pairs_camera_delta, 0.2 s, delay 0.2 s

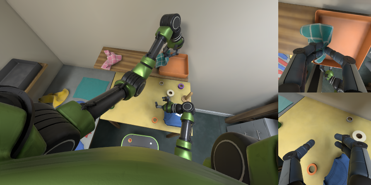R 169 70 847, -34 -28 90, 89 -41 21, 52, tips 0 -35 145, 12 34 146, -12 34 146. L 202 -251 721, -8 33 94, 99 16 3, 0, tips 0 6 142, 12 -10 145, -12 -10 144. Base. Camera 957, 0 -46 -89

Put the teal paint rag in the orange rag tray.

R: position x=+0 y=+0 z=+0 grip=+1 thumb thumb_x=+0 thumb_y=+0 thumb_z=+0 index index_x=+0 index_y=+0 index_z=+0 middle middle_x=+0 middle_y=+0 middle_z=+0 | L: position x=+24 y=+8 z=+9 rotation rx=+0.3 ry=-2.4 rz=+1.2 thumb thumb_x=+0 thumb_y=-13 thumb_z=-7 index index_x=+0 index_y=+14 index_z=-6 middle middle_x=+0 middle_y=+13 middle_z=-6 | base forward=+0 left=+0 turn_left=+0.0
